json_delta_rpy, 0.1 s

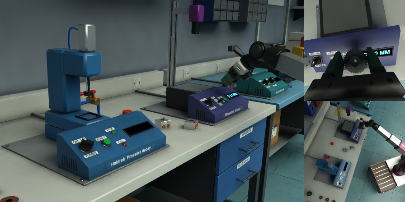R 527 -728 143, 55 -42 -73, -61 -80 0, 55. Camera 860 715 395, 0 -97 -24, -100 0 2

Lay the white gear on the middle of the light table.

{"arm": {"position": {"x": 21.7, "y": -11.6, "z": -0.3}, "rotation": {"roll": 0.1, "pitch": 0.1, "yaw": 0.5}, "grip": 0.49}}
